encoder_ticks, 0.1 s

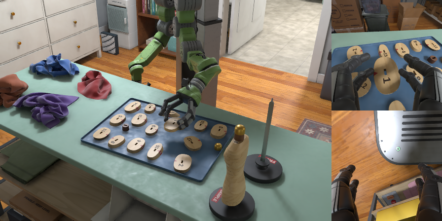R joints -9 -48 32 74 161 68 80, 179 -182 436, 0 0 -100, 0 100 0, 126, tips 18 -74 147, 18 74 147, -18 74 147, -18 -74 147. L joints 69 -23 78 51 70 -80 59, 427 637 870, 82 27 -50, 31 -95 0, 69, tips 18 43 147, 18 -43 147, -18 -36 147, -18 35 146. Torso joints 579. Base. Camera 1034 1639 1627, -43 -74 -52, -86 51 -1
1948,1500,2408,2892,3885,2818,2961,126,18,-74,147,18,74,147,-18,74,147,-18,-74,147,2837,1787,2940,2628,2842,1139,2717,69,18,43,147,18,-43,147,-18,-36,147,-18,35,146,579,0,0,2048

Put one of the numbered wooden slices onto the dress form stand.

1948,1500,2408,2892,3885,2818,2961,126,18,-74,147,18,74,147,-18,74,147,-18,-74,147,2844,1797,2991,2630,2778,1142,2817,70,18,43,147,18,-43,147,-18,-26,145,-18,26,144,579,0,0,2048
